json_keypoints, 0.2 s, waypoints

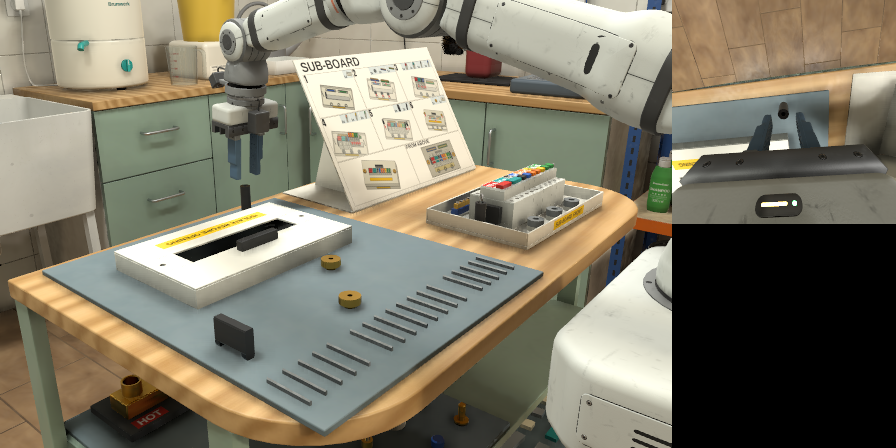R 830 -48 86, 10 -1 -100, -3 -100 0, 34. Base. Camera -10 674 373, 62 -71 -34, -76 -65 -1
{"arm": {"points": [818.4, -46.7, 205.5, 831.0, -20.7, 85.9, 829.4, -74.3, 86.1]}, "base": [0.0, 0.0, 0.000]}

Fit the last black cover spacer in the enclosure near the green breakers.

{"arm": {"points": [818.4, -46.7, 175.5, 831.0, -20.7, 55.9, 829.4, -74.3, 56.1]}, "base": [-0.7, -0.1, 0.001]}
